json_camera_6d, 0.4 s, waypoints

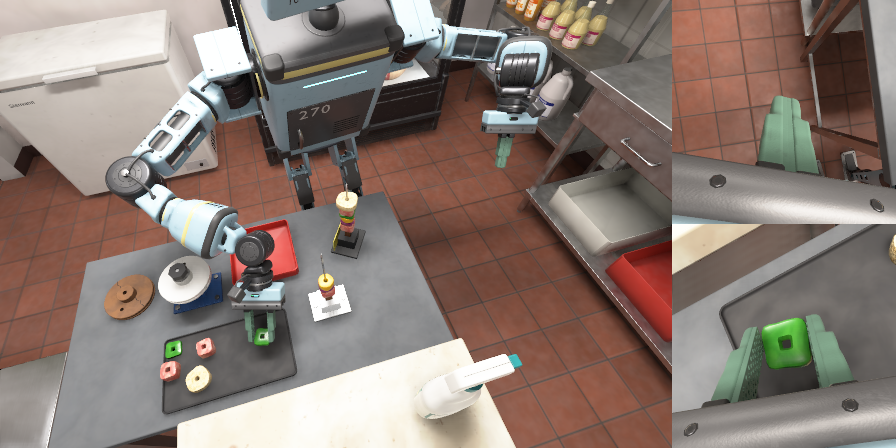R -172 257 753, 2 99 17, -100 1 6, 36. L 412 -154 815, 1 91 41, -100 -3 9, 0. Base. Camera 824, -5 -58 -81
{"right": {"position": [-0.172, 0.257, 0.753], "rotation": [-0.060, 0.170, -0.984, -0.998, 0.014, 0.064], "gripper": 0.036}, "left": {"position": [0.412, -0.154, 0.815], "rotation": [-0.093, 0.407, -0.909, -0.996, -0.030, 0.089], "gripper": 0.000}, "base": [0.000, 0.000, 0.000]}

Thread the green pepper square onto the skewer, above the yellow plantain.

{"right": {"position": [-0.149, 0.182, 0.702], "rotation": [0.013, 0.171, -0.985, -0.996, 0.093, 0.003], "gripper": 0.033}, "left": {"position": [0.412, -0.154, 0.815], "rotation": [-0.093, 0.408, -0.908, -0.996, -0.030, 0.089], "gripper": 0.000}, "base": [0.000, 0.000, 0.000]}
